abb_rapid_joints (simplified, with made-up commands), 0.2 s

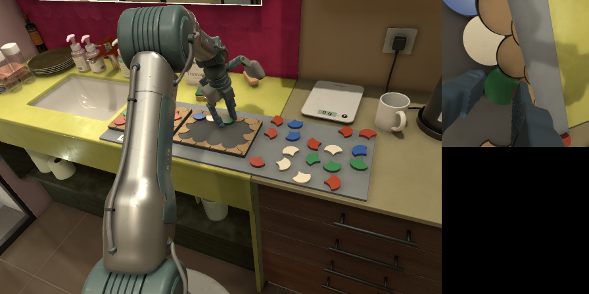R joints -15 46 79 -11 49 146, 696 141 860, 15 -11 -98, 81 -55 18, 37. Torso joints 109. Base. Camera -76 -242 1500, 65 37 -67, 40 -91 -12
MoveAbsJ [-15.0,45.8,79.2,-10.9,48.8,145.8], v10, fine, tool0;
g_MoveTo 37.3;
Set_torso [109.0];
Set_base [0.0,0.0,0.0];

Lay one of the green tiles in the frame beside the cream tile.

MoveAbsJ [-14.9,46.0,79.0,-10.8,48.8,145.8], v10, fine, tool0;
g_MoveTo 31.3;
Set_base [0.1,0.0,0.0];
